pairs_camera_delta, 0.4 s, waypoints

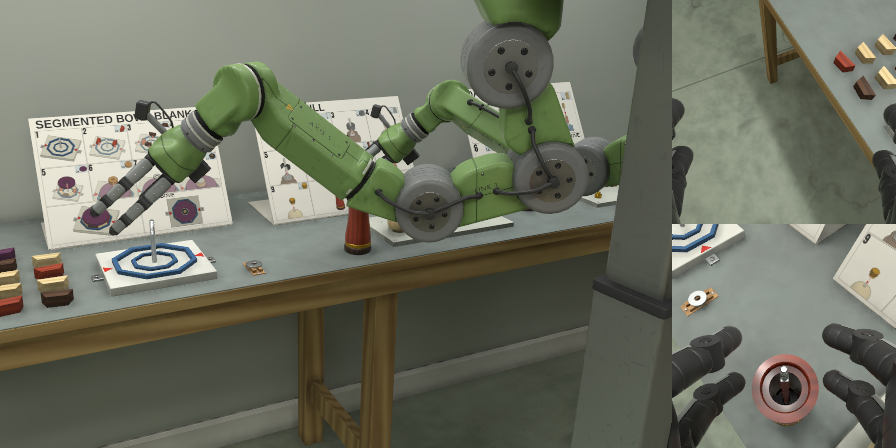R 44 -107 1579, -73 56 40, 24 -33 91, 52, tips 18 -35 146, 18 33 147, -18 36 148, -18 -37 147. L -317 -33 1095, -75 61 24, 3 -34 94, 126, tips 18 74 147, 18 -74 147, -18 -74 147, -18 74 147. Base. Camera 603, 2 -94 -34

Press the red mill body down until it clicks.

R: position x=+0 y=+3 z=+1 grip=+12 thumb thumb_x=+0 thumb_y=-5 thumb_z=+0 index index_x=+0 index_y=+7 index_z=+0 middle middle_x=+0 middle_y=+4 middle_z=-1 ring ring_x=+0 ring_y=-4 ring_z=-1 | L: position x=+0 y=+0 z=+0 thumb thumb_x=+0 thumb_y=+0 thumb_z=+0 index index_x=+0 index_y=+0 index_z=+0 middle middle_x=+0 middle_y=+0 middle_z=+0 ring ring_x=+0 ring_y=+0 ring_z=+0
